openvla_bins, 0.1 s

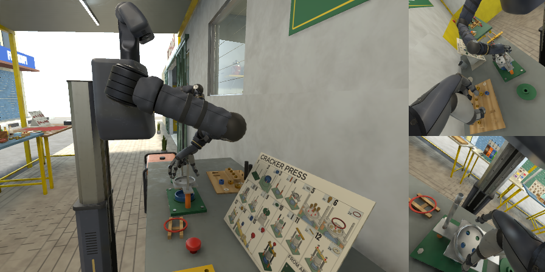R -90 174 944, -1 100 8, -97 1 -23, 96, tips 14 -12 123, 23 98 127, 6 103 126, -10 43 56, -22 42 51. L -21 -75 1225, -1 99 17, -36 -16 92, 18, tips 15 -24 124, 15 -70 125, 6 -43 74, -10 -40 66, -21 -39 60. Base. Camera 466, 1 -98 -17

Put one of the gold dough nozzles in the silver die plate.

130 121 121 128 131 128 255 129 128 128 128 128 128 128 128 128 128 127 129 128 128 129 137 137 126 128 137 130 38 128 125 128 128 130 127 128 128 127 128 128 127 128 128 128 128 128 128
